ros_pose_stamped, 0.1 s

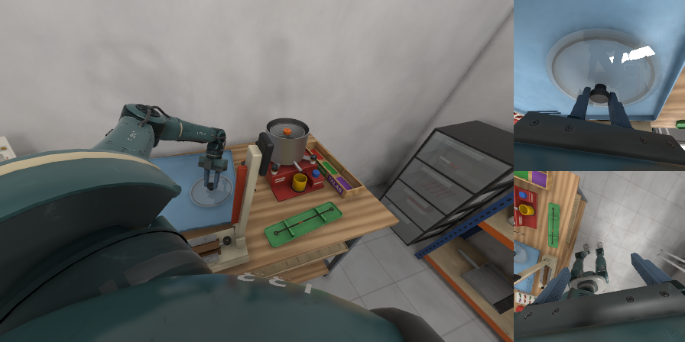R 370 -193 1387, 0 0 -100, 0 -100 0, 110. L 353 520 878, -47 -17 -87, 35 -94 0, 32. Base. Head 39 43. Camera 93 53 1420, 57 47 -68, 63 -77 0
right_pose: {position: {x: 0.3695, y: -0.1926, z: 1.3868}, orientation: {x: 1.000, y: 0.000, z: 0.000, w: 0.000}}
right_gripper: {position: 0.1100}
left_pose: {position: {x: 0.3531, y: 0.5196, z: 0.8783}, orientation: {x: 0.950, y: 0.171, z: -0.256, w: 0.044}}
left_gripper: {position: 0.0325}
base: {forward: 0.0000, left: 0.0000, turn_left: 0.000}
head: {pan: 0.687, tilt: 0.747}

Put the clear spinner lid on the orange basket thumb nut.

left_pose: {position: {x: 0.3531, y: 0.5196, z: 0.9027}, orientation: {x: 0.951, y: 0.167, z: -0.256, w: 0.043}}
left_gripper: {position: 0.0000}
base: {forward: -0.0001, left: 0.0000, turn_left: 0.000}
head: {pan: 0.688, tilt: 0.747}
